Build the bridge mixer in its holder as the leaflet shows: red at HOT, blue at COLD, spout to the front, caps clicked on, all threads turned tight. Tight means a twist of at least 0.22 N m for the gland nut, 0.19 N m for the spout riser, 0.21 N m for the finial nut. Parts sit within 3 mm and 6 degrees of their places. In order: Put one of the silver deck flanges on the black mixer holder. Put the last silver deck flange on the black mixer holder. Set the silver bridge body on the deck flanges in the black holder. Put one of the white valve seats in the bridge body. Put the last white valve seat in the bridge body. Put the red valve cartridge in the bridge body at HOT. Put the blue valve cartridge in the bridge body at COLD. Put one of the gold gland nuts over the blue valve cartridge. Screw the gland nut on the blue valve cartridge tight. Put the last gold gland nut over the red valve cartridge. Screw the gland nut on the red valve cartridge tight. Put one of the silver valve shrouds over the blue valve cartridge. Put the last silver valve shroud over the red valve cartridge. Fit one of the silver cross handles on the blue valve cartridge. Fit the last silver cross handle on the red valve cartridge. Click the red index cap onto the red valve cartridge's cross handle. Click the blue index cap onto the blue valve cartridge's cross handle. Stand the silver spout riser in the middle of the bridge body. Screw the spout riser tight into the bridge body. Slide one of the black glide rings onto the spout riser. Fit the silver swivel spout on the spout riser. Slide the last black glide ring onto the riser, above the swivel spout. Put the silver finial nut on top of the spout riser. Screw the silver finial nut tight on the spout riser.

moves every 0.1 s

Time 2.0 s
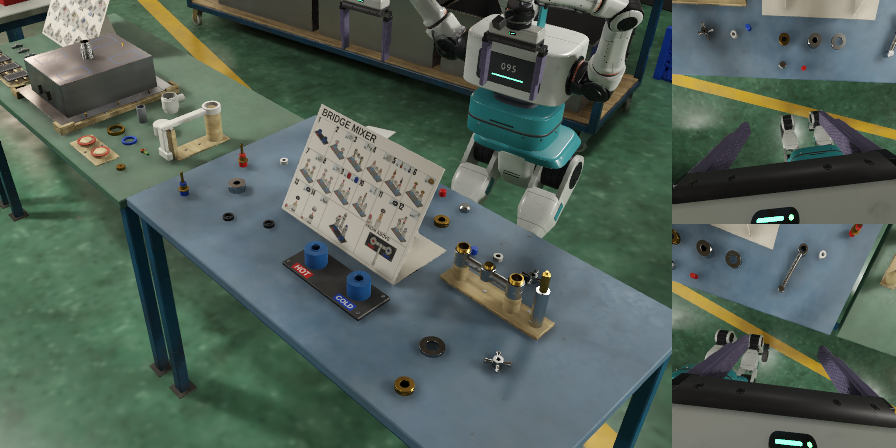C537 R520723745500600500420500560128e543679812 L608716673500600500420500560128e678671693

hold
R500498500 L500498500
R500494500e500494500 L500494500e500494500
R500489500e500488500 L500489500e500487500
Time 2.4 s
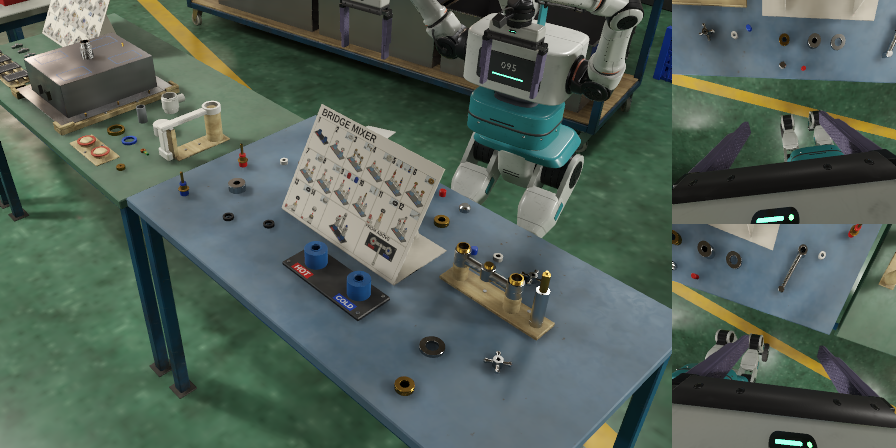C537 R520721745500600500420500560128e543678812 L608714673500600500420500560128e678670693

R500483500e500482501 L500483500e500482500
R500479500e500480500 L500478500e500480500
R500474500e501478498 L500474500e498479500
R500475500e501478498 L500476500e498479501
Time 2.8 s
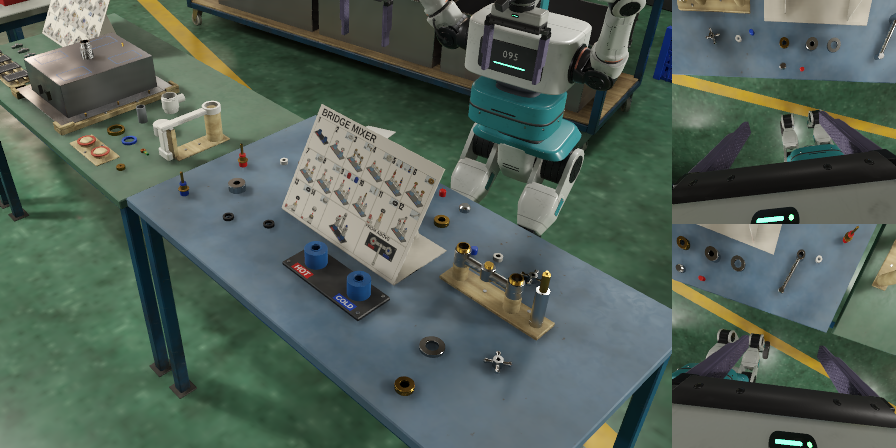C537 R520711745500600500420500560128e544670812 L608704673500600500420500560128e677662693

R500479500e500479500 L500479500e500479500
R500479500e500479500 L500479500e500479500
R500480500e500479500 L500480500e500480500
R500480500e500480500 L500480500e500480500
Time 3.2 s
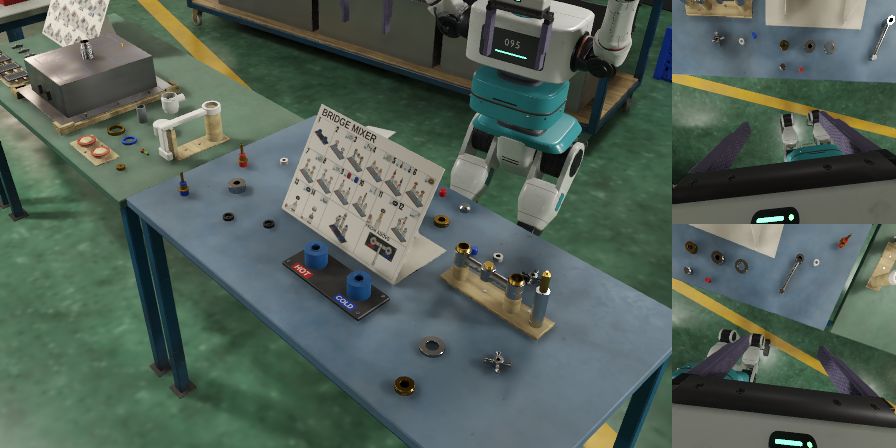C537 R520702745500600500420500560128e544660812 L609695673500600500420500560128e677653693

R500479500e500480500 L500479500e500480500
R500480500e500480500 L500481500e500480500
R500481500e500480500 L500481500e500480500
R500481500e500480500 L500480500e500480500
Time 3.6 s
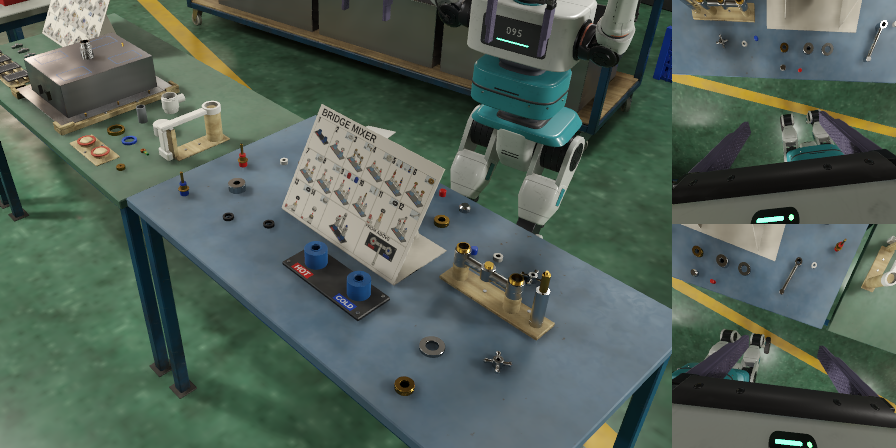C537 R520693745500600500420500560128e544651812 L609686673500600500420500560128e677644693

R500480500e500480500 L500480500e500480500
R500480500e500480500 L500480500e500480500
R500480500e500480500 L500480500e500480500
R500481500e500480500 L500481500e500480500
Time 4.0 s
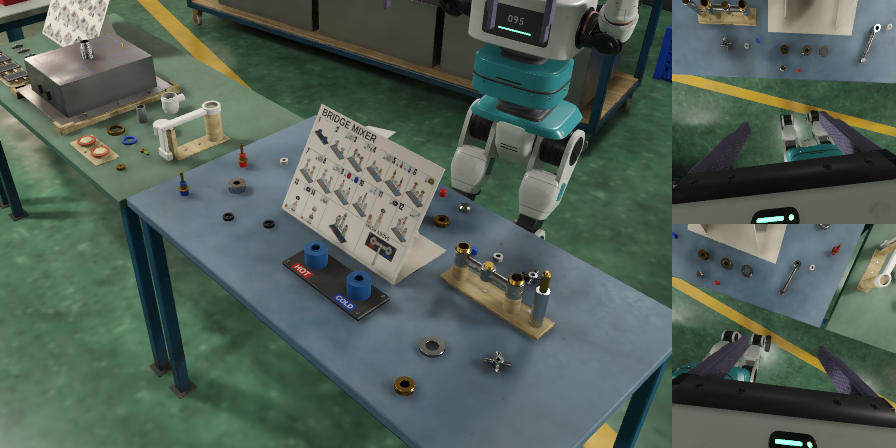C537 R520684745500600500420500560128e544642812 L609677673500600500420500560128e677635693

R500481500e500480500 L500481500e500480500
R500482500e499481500 L500482500e501480499
R500486500e498482502 L500486500e502480499
R500492500e498487502 L500492500e502486499
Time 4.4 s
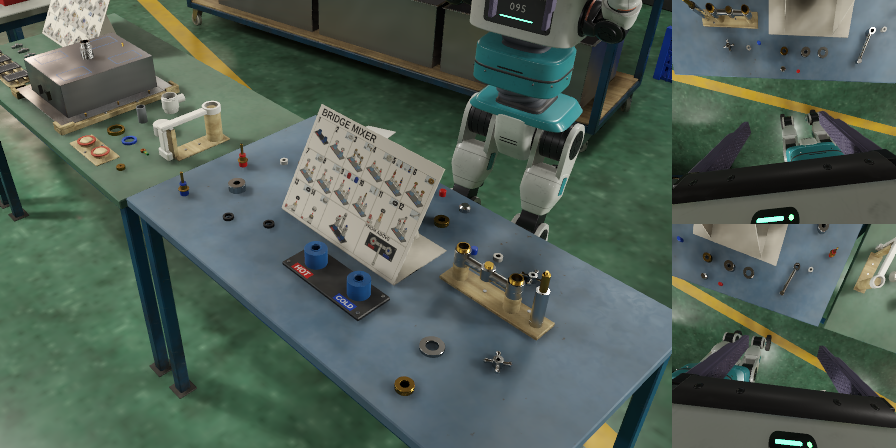C537 R520677745500600500420500560128e543634812 L609670673500600500420500560128e677626693

R500497500
hold
hold
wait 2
L501500500
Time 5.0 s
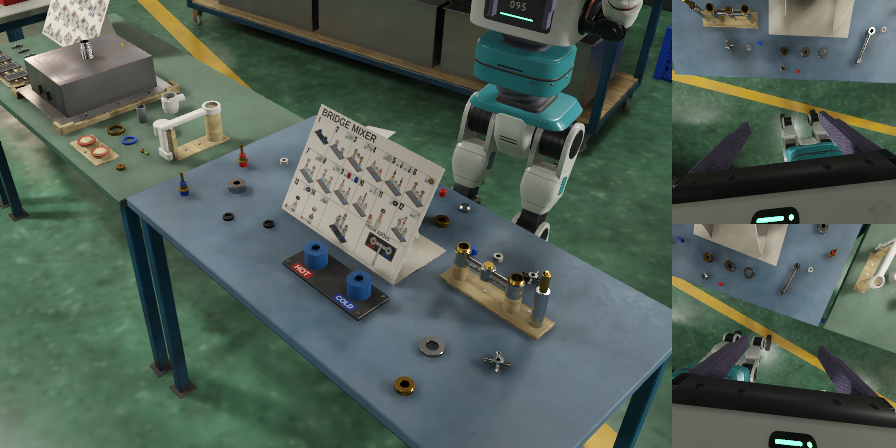C537 R520676745500600500420500560128e543633812 L609670673500600500420500560128e678625693

L503505499501501499500
L508511497503501498500e506507486
L514518494505502497500e510513476
L519524492505503497500e515518471
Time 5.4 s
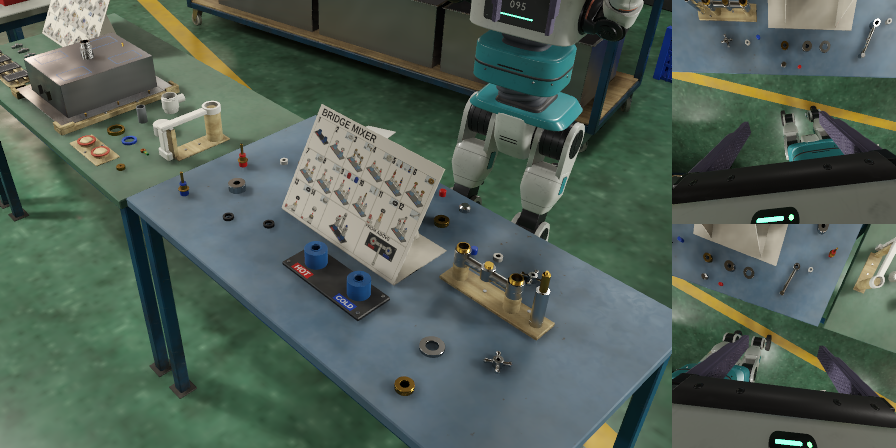C537 R520676745500600500420500560128e543633812 L612675672502600504421500562128e680628687

L523529492505504497500e519523468
L526531491505504497500e522529465
L529532489504503498500e526534465
L531533487503503499500e530538468
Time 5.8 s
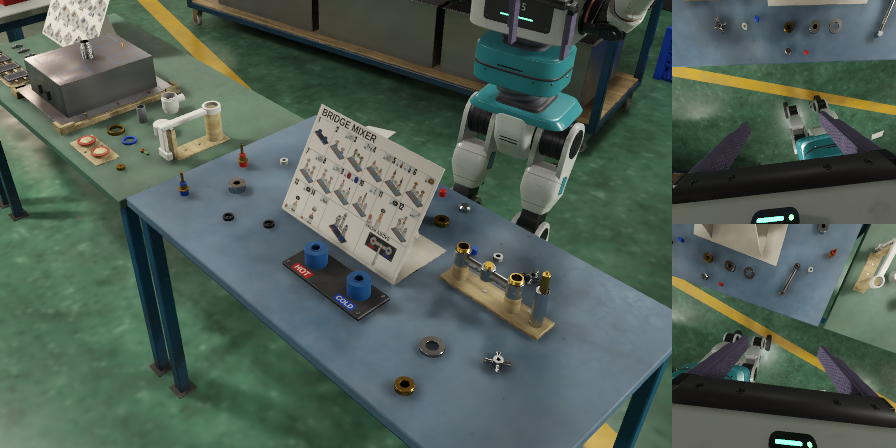C537 R520676745500600500420500560128e543633812 L623688668507599510425498566128e691640672

L532532486501502500500e532540472
L532530486499500502500e534542477
L532527486497498502500e534540484
L531524486496497502500e532537490
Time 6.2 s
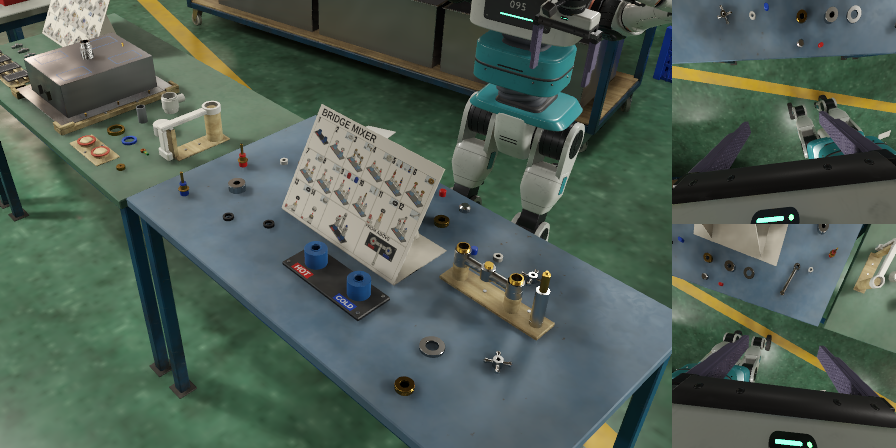C537 R520676745500600500420500560128e543633812 L637702661504599509425497566128e705658662

L528521487495496502500e530532495
L525517488495496502500e526526499
L520513490496496502500e521521501
L515509493497497501500e514516501
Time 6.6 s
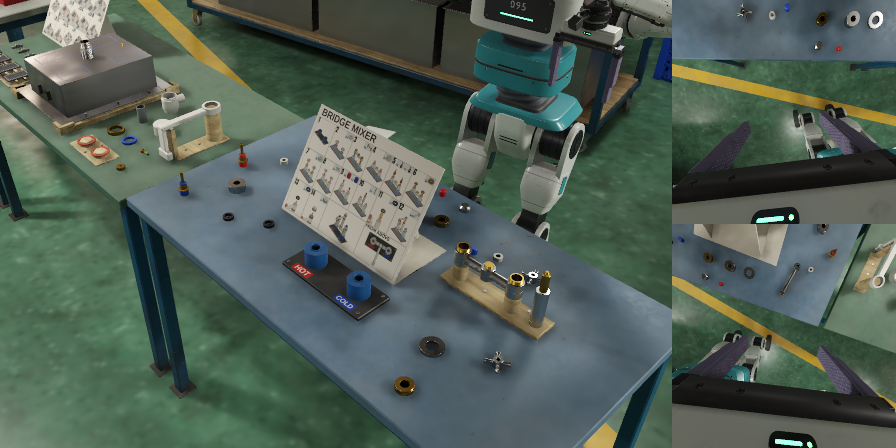C537 R520676745500600500420500560128e543633812 L648710656500600502421499562128e718671661

L509505496498498500500
hold
hold
hold
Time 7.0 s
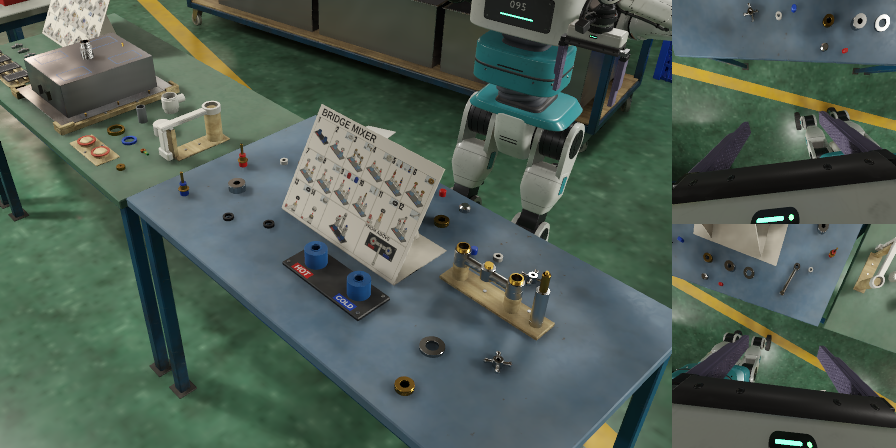C537 R520676745500600500420500560128e543633812 L651711655500600500420500560128e720673661

R500499501
R498499502499502500500
R496498505499503501500
R494498509498505501500
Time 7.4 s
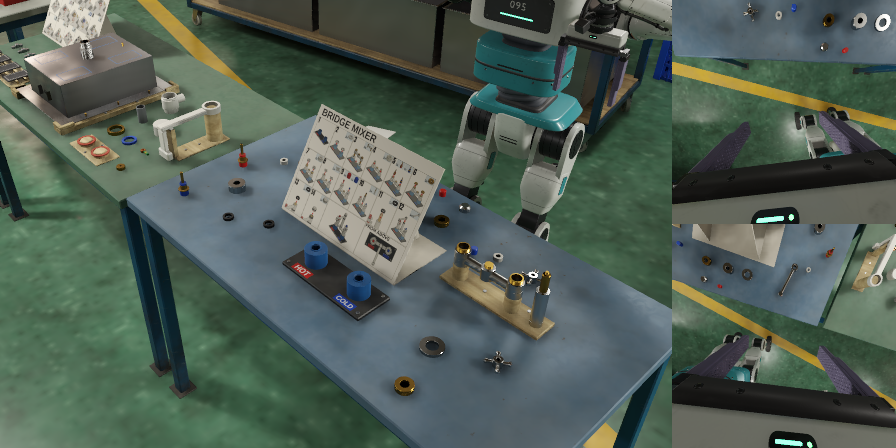C537 R519676746499600499422500563128e543633813 L651711655500600500420500560128e720673661

R492497512497507501500
R490496515497508502500e503501517
R488496517496510502500e505501519
R487497519495511501500e504504522
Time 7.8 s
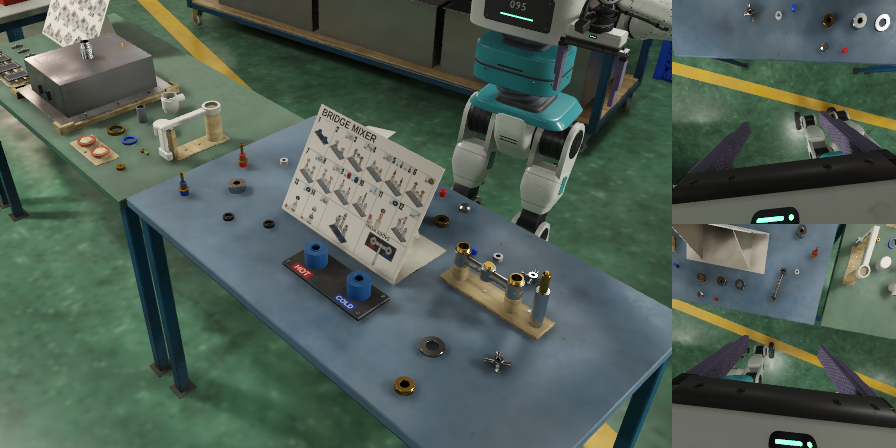C537 R514674753496600493432503573128e544634821 L651711655500600500420500560128e720673661

R487498522494512501500e503507525
R486499524494514501500e503509527
R486500524493515500500e503512528
R487502524492515499500e503514529
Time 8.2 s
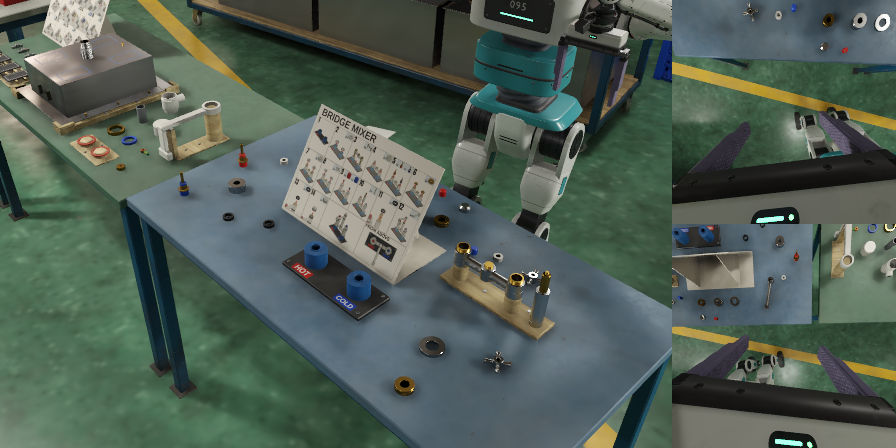C537 R508674764493598483449511585128e546638833 L651711655500600500420500560128e720673661

R487505525492515499500e502517529
R488508523492515498500e501521529
R489511520491515497500e500524527
R490514517490514496500e500526526
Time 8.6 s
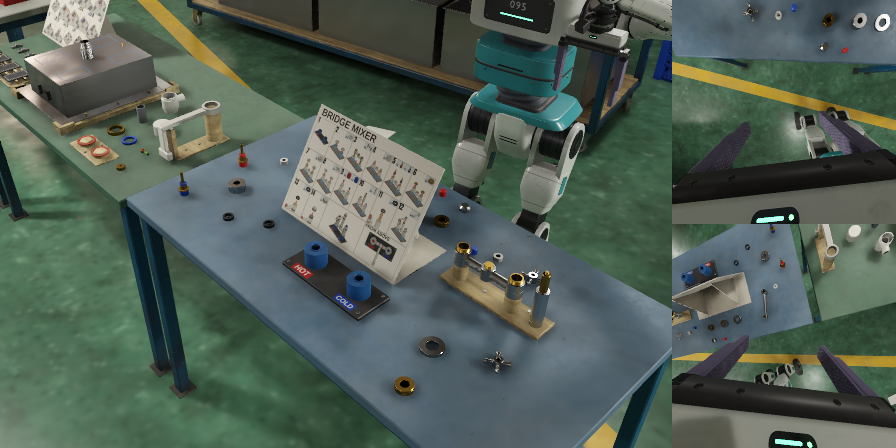C537 R503678773492595471470526592128e546648846 L651711655500600500420500560128e720673661

R492516513490513495500
R494517507490512494500
R496518501490511494500
R498519495491510494500e493532512
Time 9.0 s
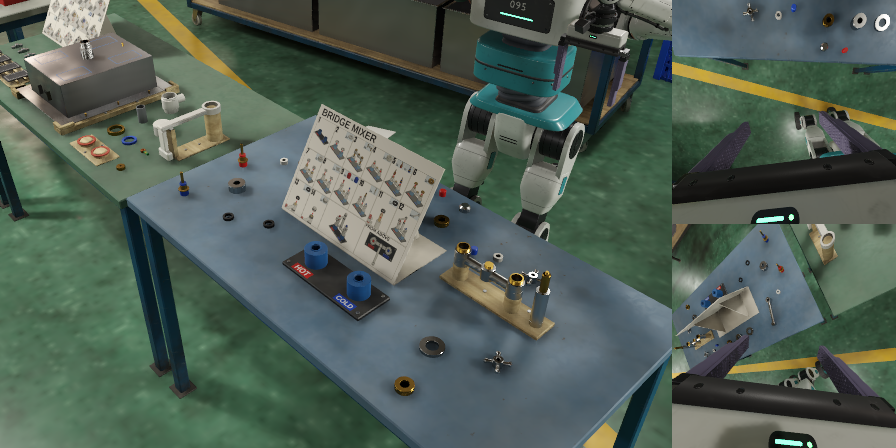C537 R500686776493590457490542590128e545662855 L651711655500600500420500560128e720673661

R501518489491508493500e490533507
R504517484491506493500e489532503
R507516479492504494500e487533499
R511516475494500494500e484530493
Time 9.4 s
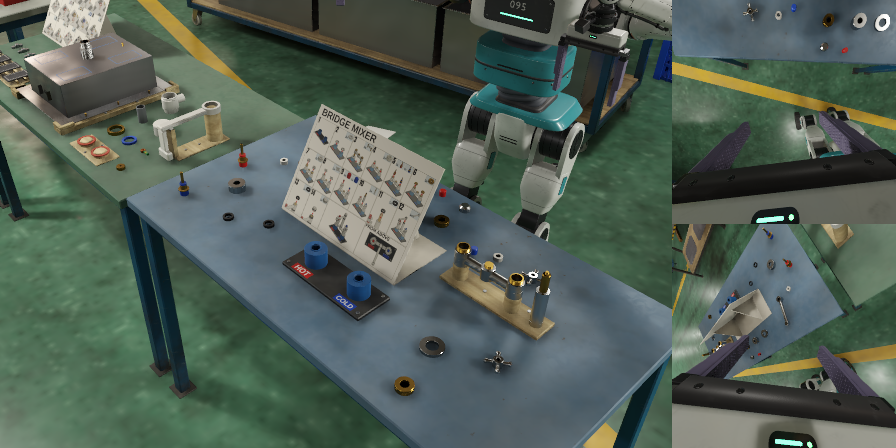C537 R503693768498584445502555584128e540676857 L651711655500600500420500560128e720673661

R514517473496496494500e482527488
R517518473498492495500e481524484
R520518474501488498500e479520479
R523518475503485500500e480517475
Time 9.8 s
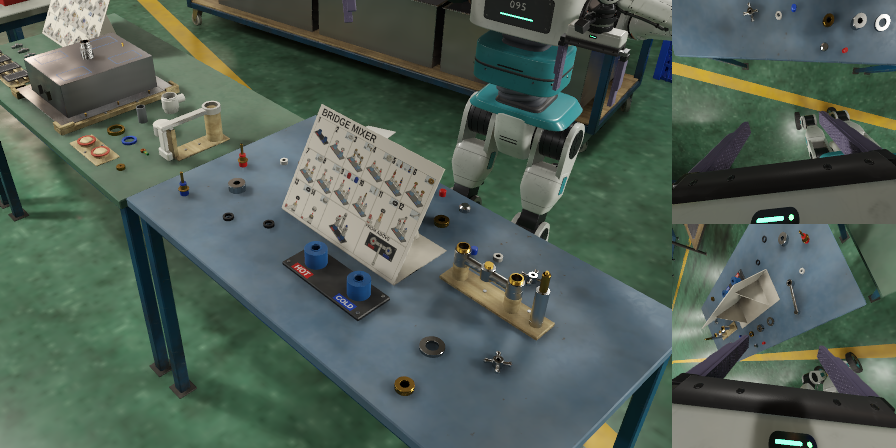C537 R511701756511583445493556583128e532687850 L651711655500600500420500560128e720673661

R525518477505483501500e481513473
R525517480507481502500e482506472 Le501499501
R524515484508480504500e485501472
R525513485509478506500e484495469 Le500501500
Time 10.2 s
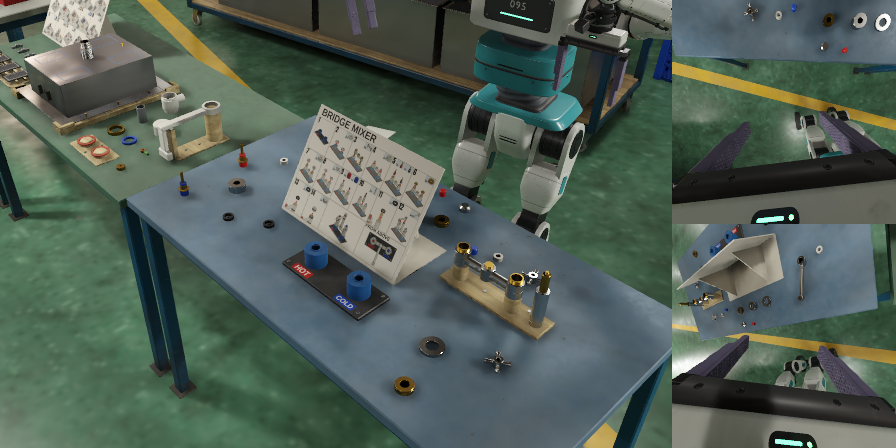C537 R521708748521589459466546582128e524690838 L651711655500600500420500560128e720672661

R522510488509480507500e488491471
R517507492509483508500e490490473
R514506495509484508500e492489475
R511504497508485508500e495485479
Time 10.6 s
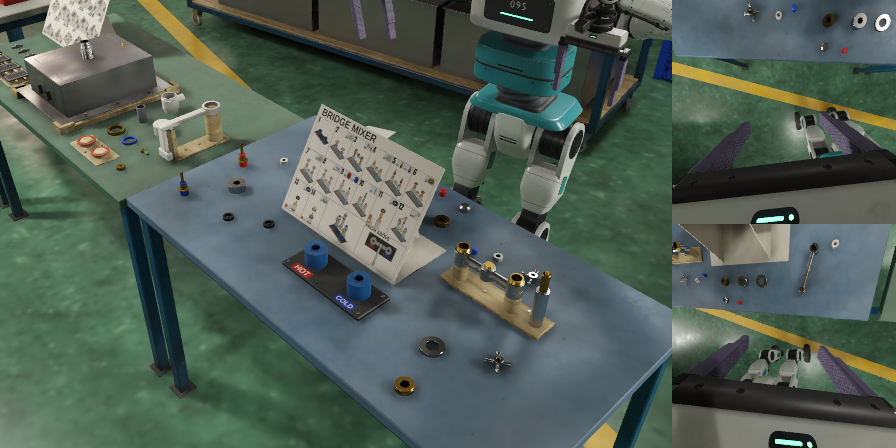C537 R529712744518596478441529575128e519686825 L651711655500600500420500560128e720672661

R508502498508487509500e497483482
R506501500508489509500e498484482
R504500501507490508500e499486485
R502499502507492507500e500486487
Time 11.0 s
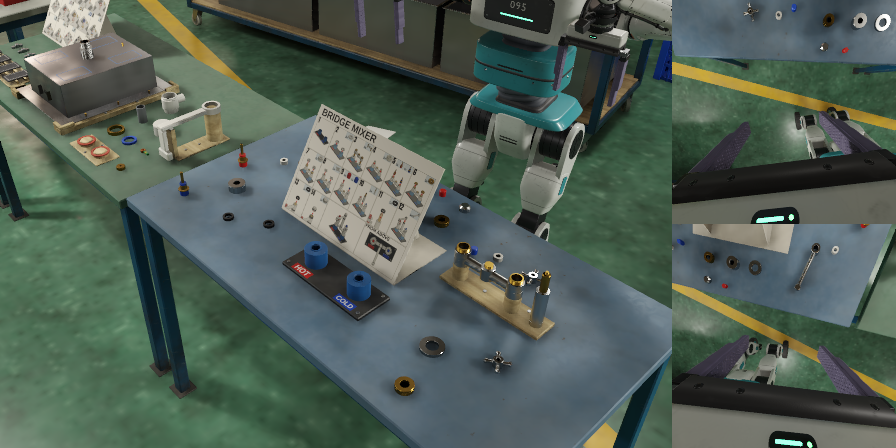C537 R531712744508599491426512566128e518679818 L651711655500600500420500560128e720673661

R501498502506493506500
R501498502505495505500e501489492
R500499501504496504500
R500499501503497503500
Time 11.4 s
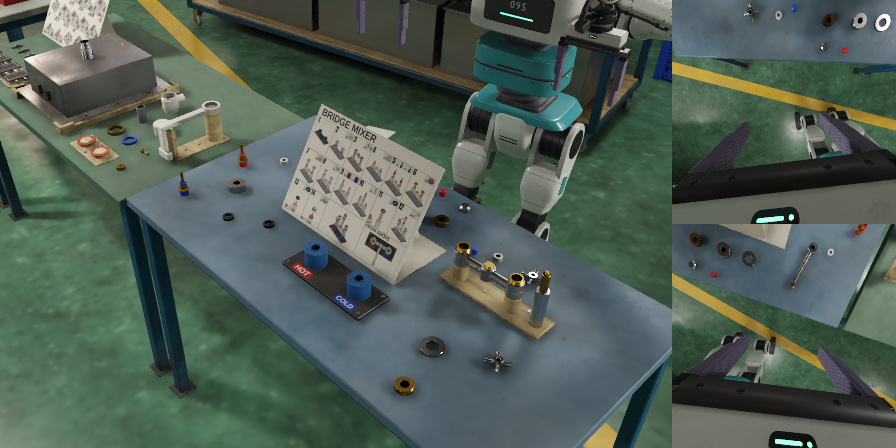C537 R531711745501600499421501561128e518674814 L651711655500600500420500560128e720673661

hold
hold
R500500501500500500500
B505500506
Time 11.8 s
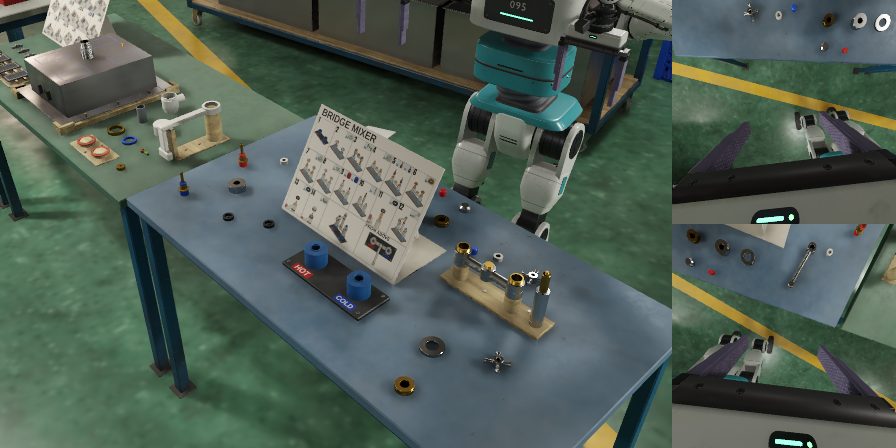C537 R531711745500600500420500560128e518673813 L651711655500600500420500560128e720673661

B518500520
R499500497 L500501499 B533501537
B546502551
L500502497 B553503559
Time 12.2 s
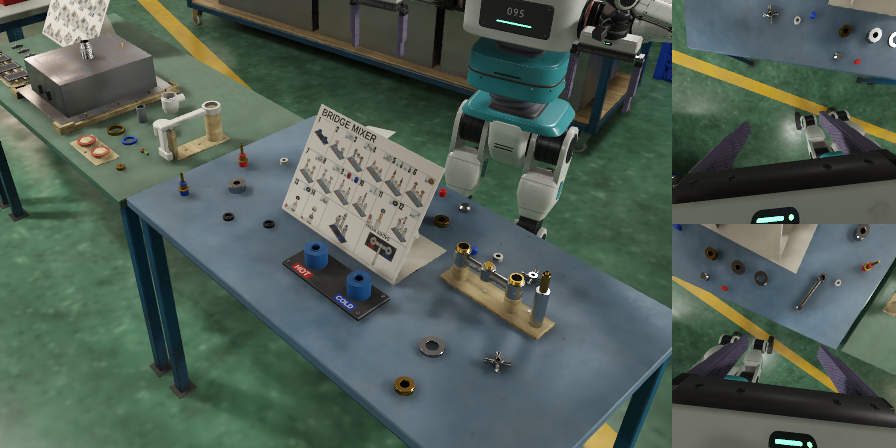C537 R527711717500600500413500550128e507673789 L657711643500600500413500550128e724673658

B555503561
R501500500 L501500500 B551503557
B542502548
B530501534
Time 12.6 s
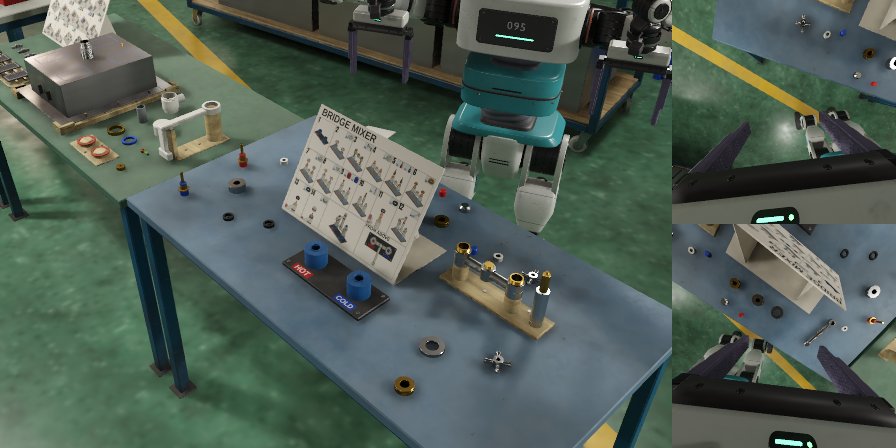C537 R527711680500600501406500535128e496673745 L667711628500600501406500535128e731673654

B514500516
R499499503 L499498502 B504500500
B502500486
B507500475
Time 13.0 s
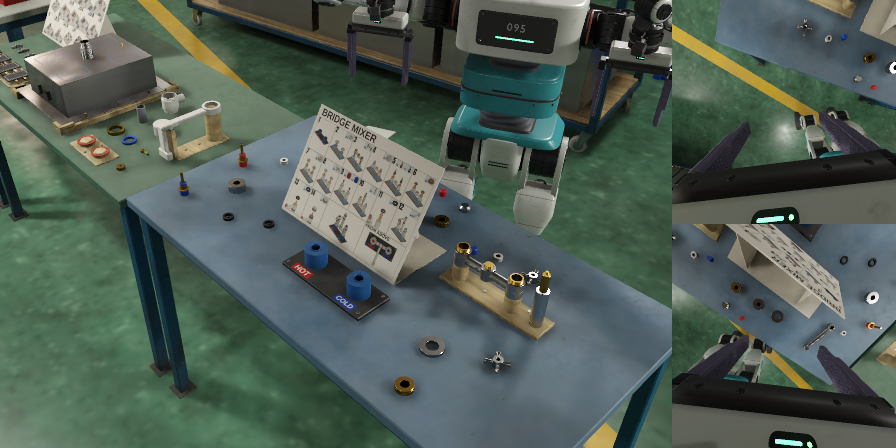C537 R525711680500600500407500536128e494673739 L665711625500600500407500536128e731673651

R499501499 B512500465
L498501498 B516500455
B519499446
B521499439
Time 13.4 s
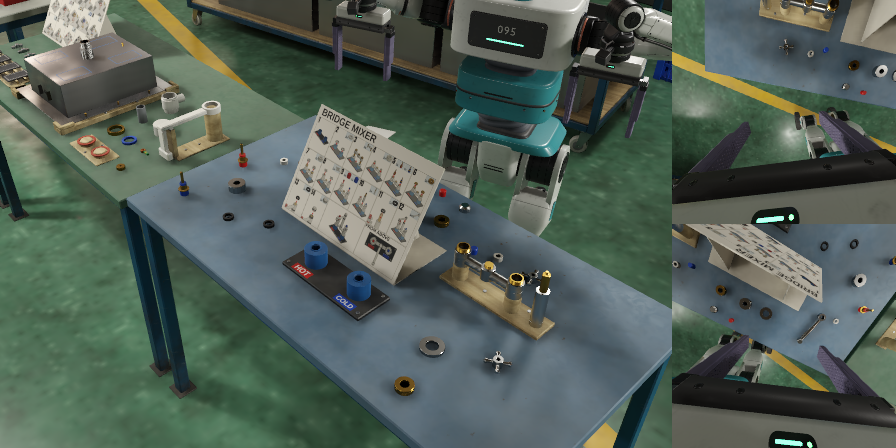C537 R514711689500600500413500550128e492674752 L644711614500600500413500549128e715673633

B523498433
R500500501 B524498428
B525498424
L499500501 B526498423
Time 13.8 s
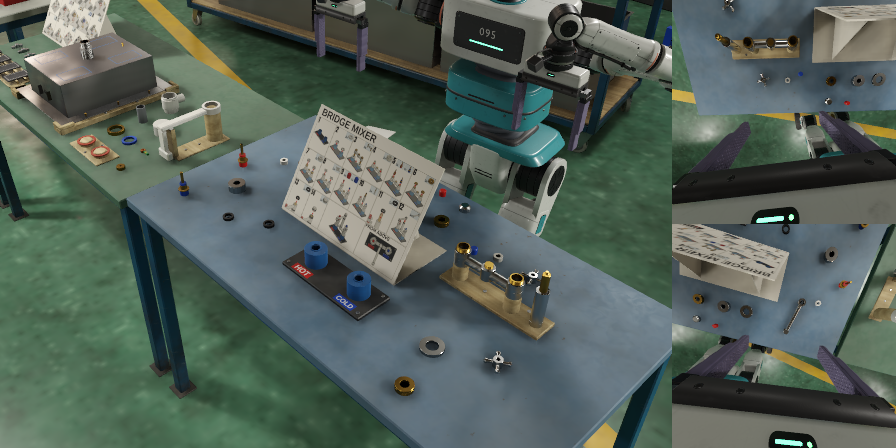C537 R500711707500600500427500568128e493674773 L610711605500600500426500568128e684673607

B526498423
B525499426
B523499430
B521499435
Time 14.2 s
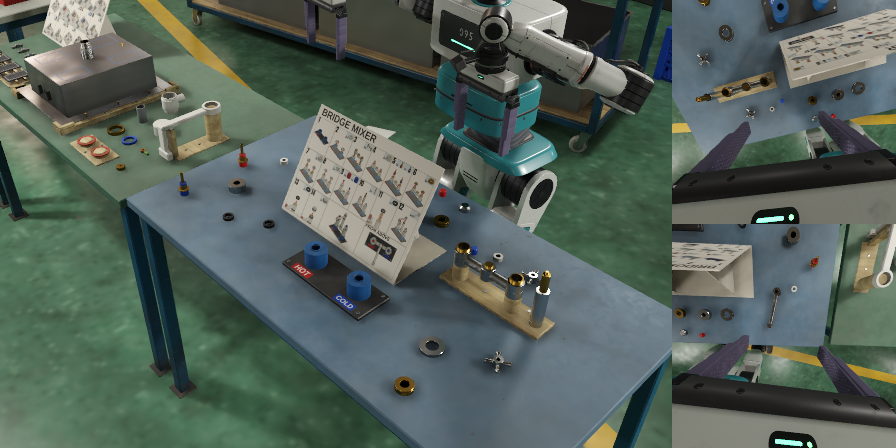C537 R491711726500600500444500583128e499674793 L575711603500600500443500582128e647673588

R500500500 B519499441
B517499450
B514499460
L501500499 B510499470
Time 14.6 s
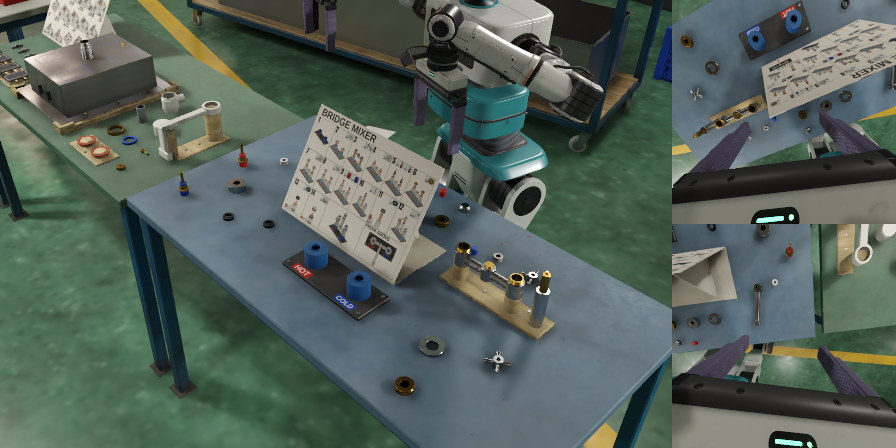C537 R487711740500600500456501590128e506674806 L553711606501600500456500590128e619673581

B506500480
R501500499 L502500500
Re501495499
R500499499
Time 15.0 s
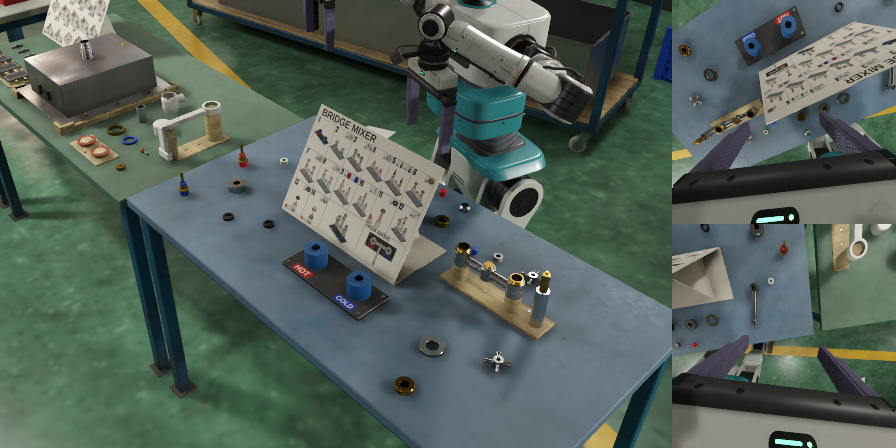C537 R487711742500600500458500591128e508673809 L550711606500600500458500591128e614673579

hold
hold
hold
hold
L500488500e500490503
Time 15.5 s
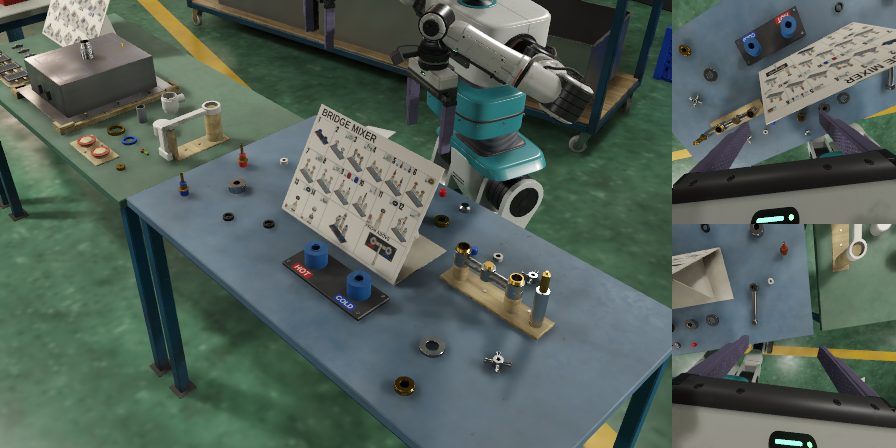C537 R487711742500600500458500591128e508672809 L550711606500600500458500591128e614673579

L500474500e500479506
L501464502e500471510
L502461503500499500500e502467513
L504471507500492500500e505471512
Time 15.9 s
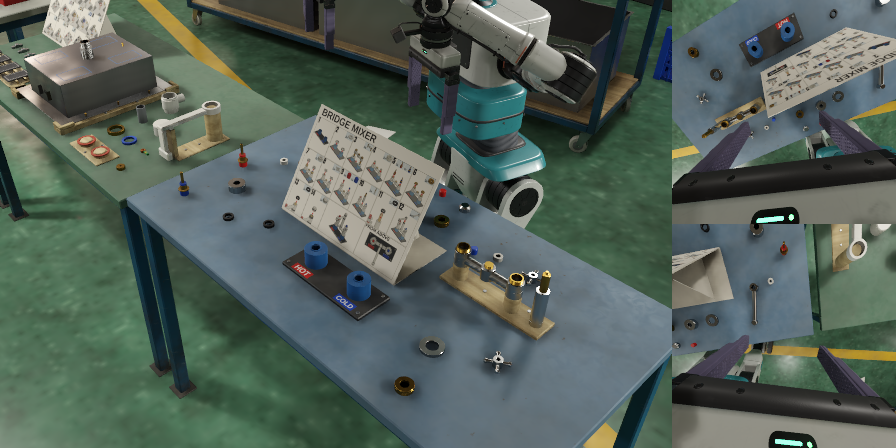C537 R487711742500600500458500591128e508673809 L550697607500600500457500590128e614661583

L506485511500483500500e508478510
L508499516500475500500e509487507
L509508520500470500493e508494504
L510516525500467500500e508497501
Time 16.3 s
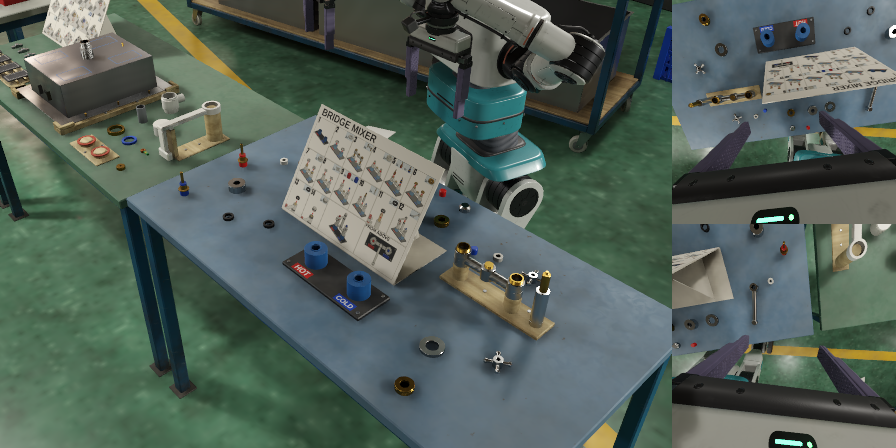C537 R487711742500600500458500591128e508673809 L554695614500600500429500570128e618655587

L510523528500466500486e507499500
L509530530500466500500e504499501
L507536533501466500479e500498501
L504541534501466500500e494495502
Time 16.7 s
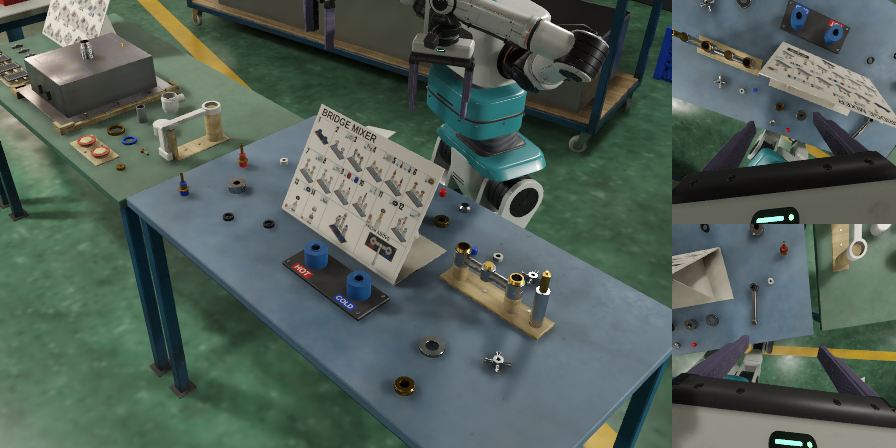C537 R487711742500600500458500591128e508672809 L558708627500600499403500525107e620653587

L501545534501466500493e487492504
L498548535501466501500e479490507
L495550535501467501494e470488511
L491551534501467501500e460488515
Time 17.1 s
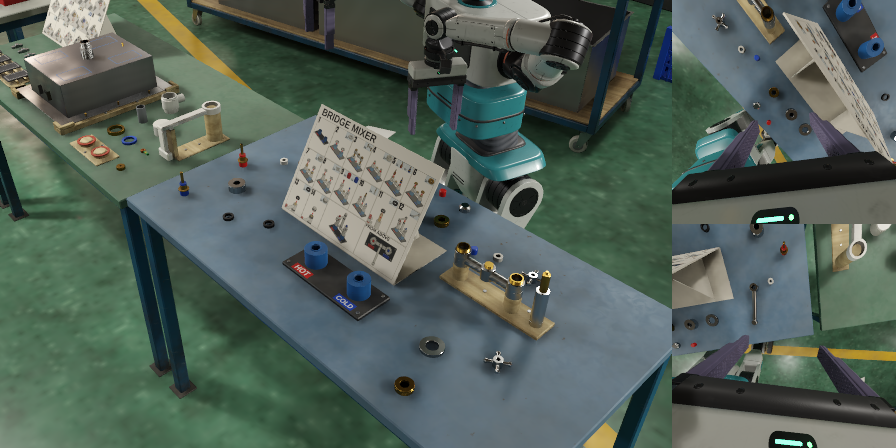C537 R487711742500600500458500591128e508672809 L557729642500600499404500474094e610648591

L488551532502468501495e455490518
L486544528506472504500e466498512
L485537523509477507496
L485532520511480510500e486517493
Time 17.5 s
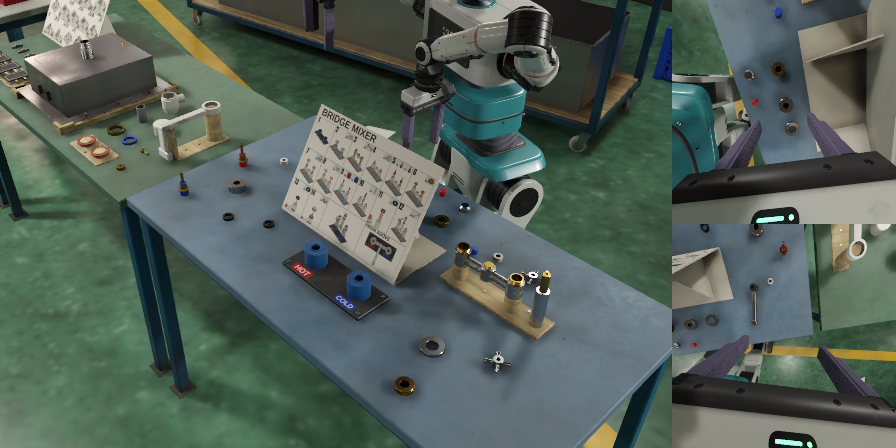C537 R487711742500600500458500591128e508672809 L552749654495600505424499436085e594646597

L484530519511482511495e486528486
L481530520511487511500e484539482
L480531520512493511500e486544483
L480530520512497513500e491550482
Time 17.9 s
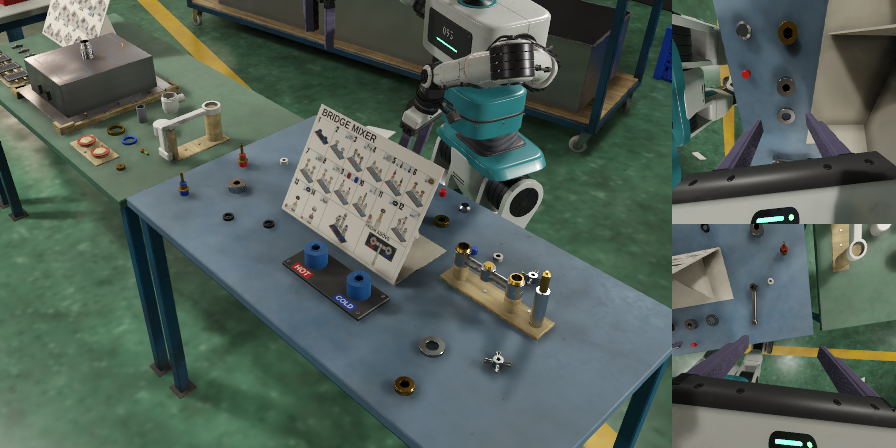C537 R487711742500600500458500591128e508672809 L545762663478596519438501422080e587661591

L479527518511499514500e496555483
L479524516510500515500
L480521513510500516500e513559484
Re500499500 L483516511510500516500e522559485
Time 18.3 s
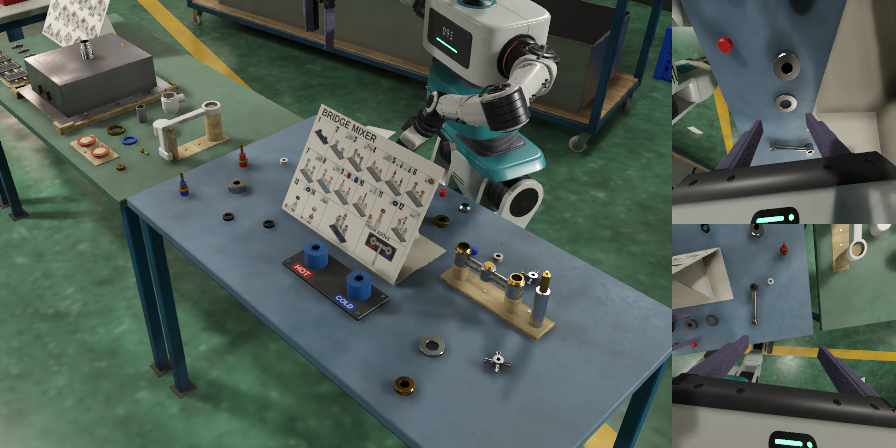C537 R487711742500600500458500591128e508673809 L537773671459585533438501421080e587685584

L485514508509499514500e526554489
L487512507508500511500e525545494
L489511505506500508500e521537498
L494508501503500505500e515524500
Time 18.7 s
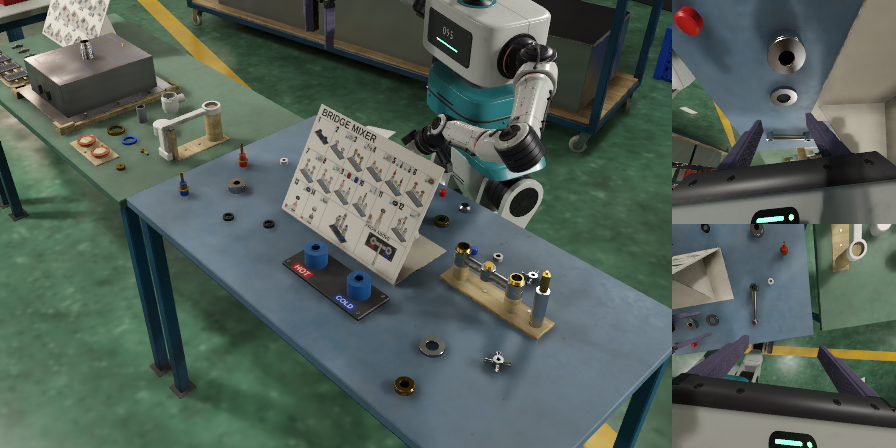C537 R487711742500600500458500591128e508672809 L532779675447573543438501421080e596704581

L498505499e508513501
L499503499e506508500
hold
hold
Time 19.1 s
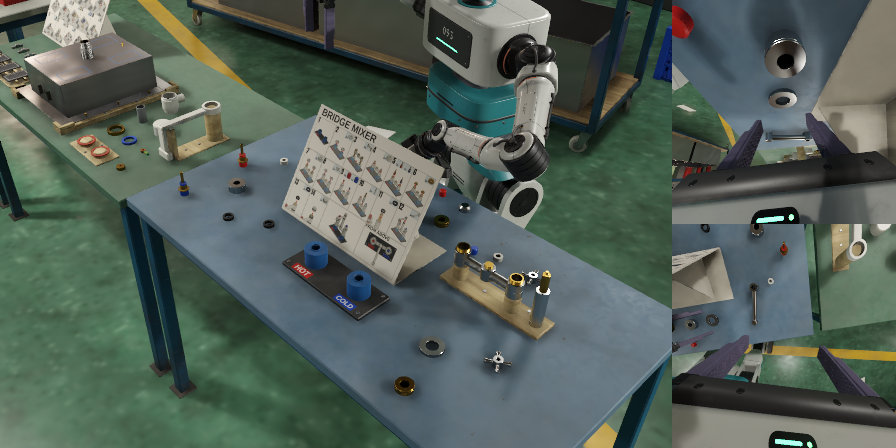C537 R487711742500600500458500591128e508672809 L531780674446572543438500421080e599708581

hold
L500505500
L500510499e505513503
L499515499e508518503
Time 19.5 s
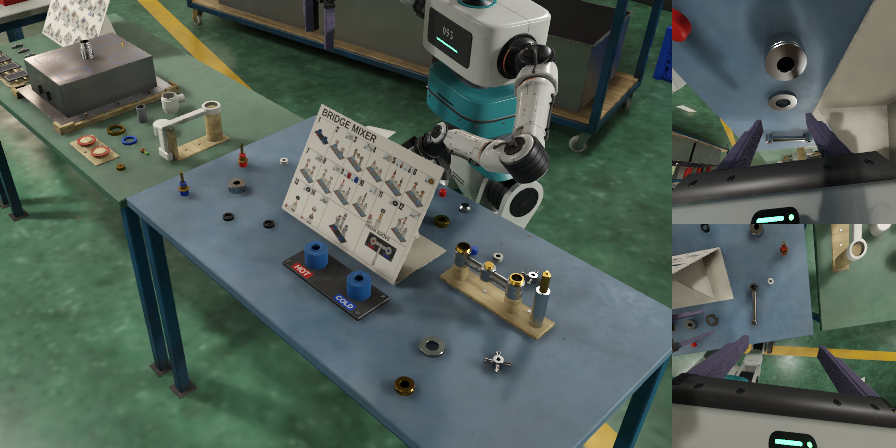C537 R487711742500600500458500591128e508672809 L531782674446572543438500421080e600711581

L500518498e509519504
L500516499
L500512499500499501464
L499506500e505509502
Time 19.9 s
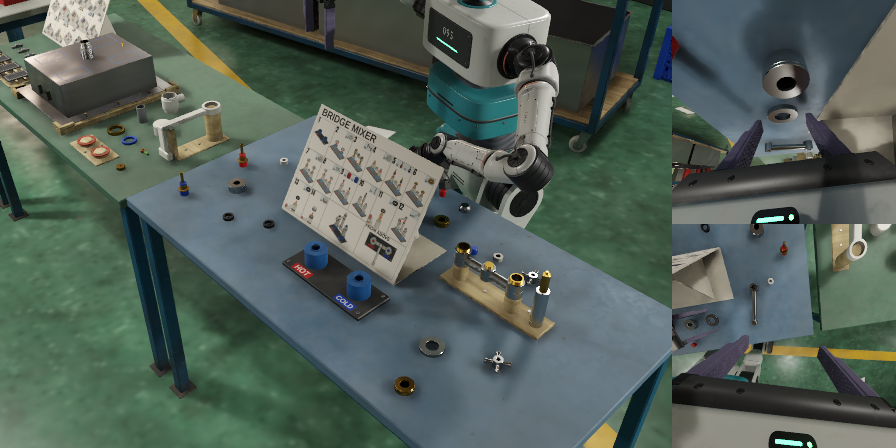C537 R487711742500600500458500591128e508672809 L531789674445572543439500421080e603717583

L500503500500500500500e504506501
Le502503501
hold
hold
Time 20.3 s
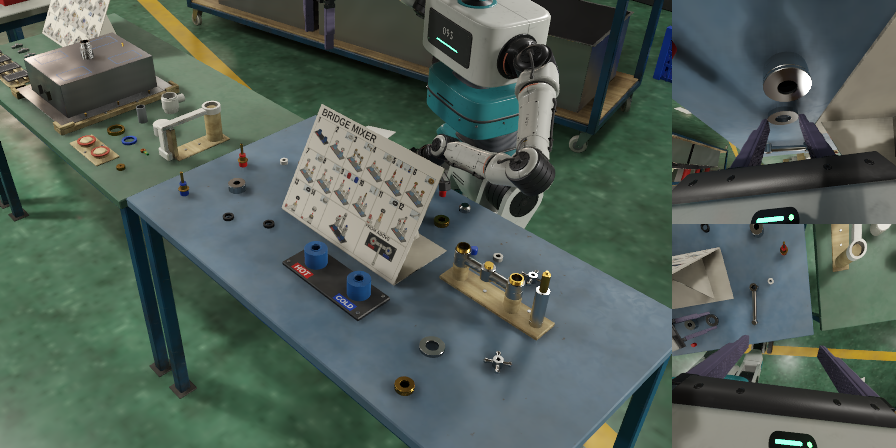C537 R487711742500600500458500591128e508672809 L531790674445572543438500421055e604719583

hold
hold
L499489502499500499500
L499475504498500498500
L497460509498501497500
